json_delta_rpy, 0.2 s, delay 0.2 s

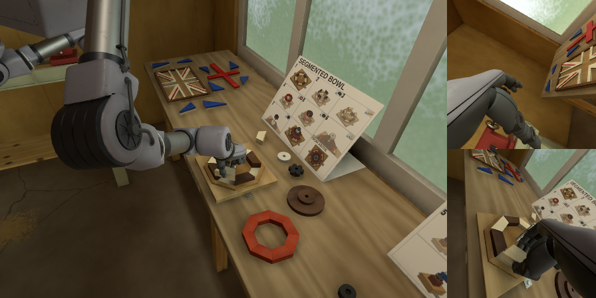R 166 -362 860, 1 -1 -100, 99 15 1, 24, tips 15 26 124, 22 66 125, 5 66 125, -12 43 56, -28 40 51. L 398 338 1004, 36 52 -77, -87 -11 -48, 96, tips 15 12 123, 26 -105 124, 5 -106 125, -16 -106 122, -40 -102 103. Base. Camera -364 -681 1461, 65 41 -64, 53 -85 -1

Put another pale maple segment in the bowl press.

{"right": {"position": {"x": 0.1, "y": 0.2, "z": -2.1}, "rotation": {"roll": 0.2, "pitch": 0.1, "yaw": 0.3}, "grip": 0.10}}
